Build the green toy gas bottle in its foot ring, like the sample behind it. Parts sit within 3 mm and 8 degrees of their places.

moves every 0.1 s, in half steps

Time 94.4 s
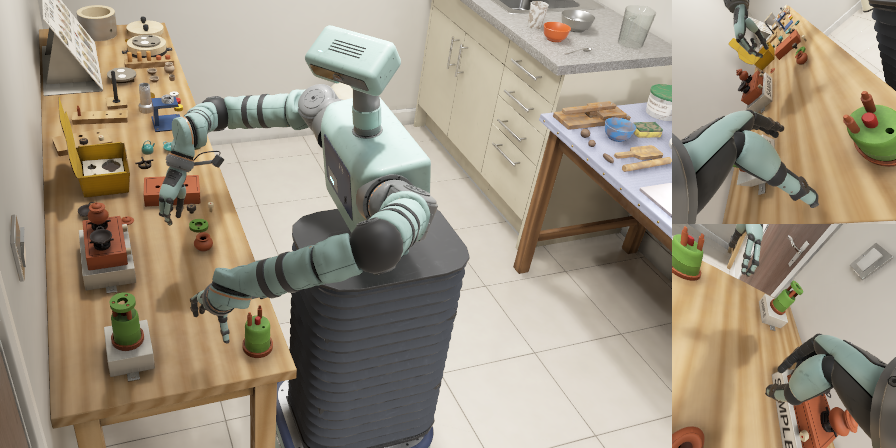C536 R421754597500600500457500410011t512523605i513556605m505537562e434733689 L453765522500600500564500424081t513510603i518411604m503410605e529684492

B502439501
B502436501
B502434501
B502431501
B502429500
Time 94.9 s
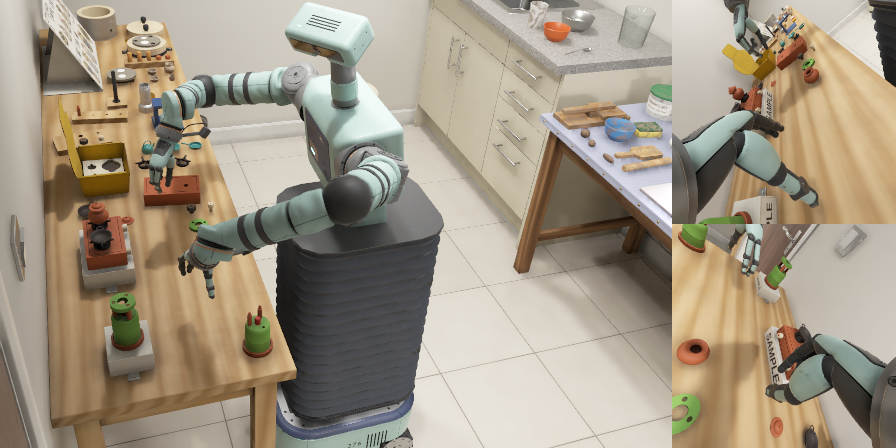C536 R409754630500600500458500409011t512523605i513556605m505537562e422733722 L441765555500600500565500424081t513510603i518411604m503410605e517684526

B502428500
B502428501
B502428501
B502429501
B502430501
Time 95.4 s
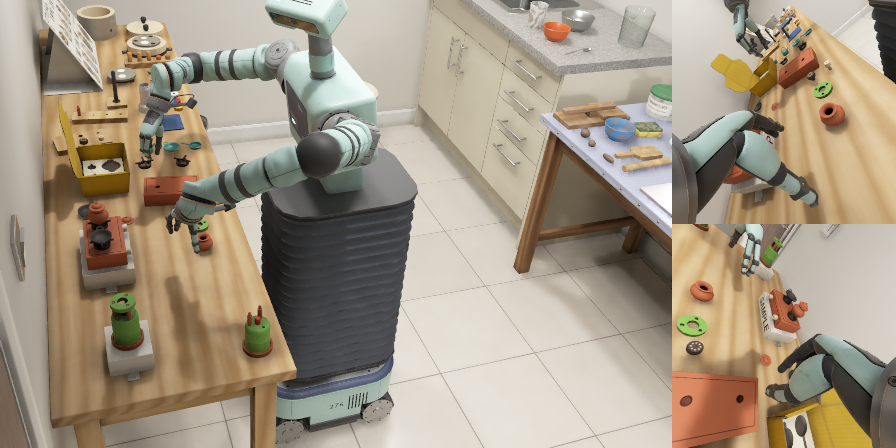C536 R395754667500600500458500409011t512523605i513556605m505537562e408733758 L428764592500600500565500424081t513510603i518411604m503410605e503684563

B501431501
B501434501
B502437501
B502440500
B501444500
